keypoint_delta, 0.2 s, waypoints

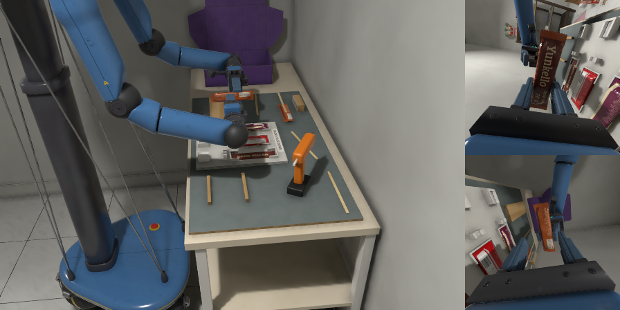R -32 597 1185, -7 10 99, -1 -99 10, 61. L -9 598 1276, 7 15 -99, -1 99 15, 37. Base. Camera 772, -2 55 83, 100 4 0

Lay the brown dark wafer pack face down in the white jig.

R497509529499478509501477494 L507510483501470492500478505 B500500500
